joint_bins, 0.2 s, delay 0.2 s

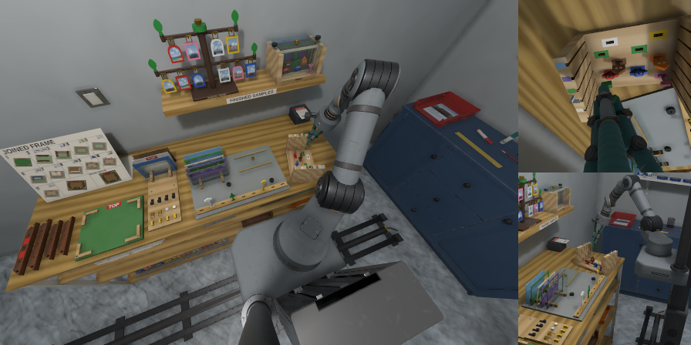R joints 62 -27 39 101 14 38 12, 523 -333 182, 26 9 -96, -93 -24 -27, 11. Torso joints 863. Camera 5 145 863, 51 -18 -84, -34 -94 0

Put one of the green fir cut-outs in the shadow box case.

130 124 151 118 148 115 115 0 128
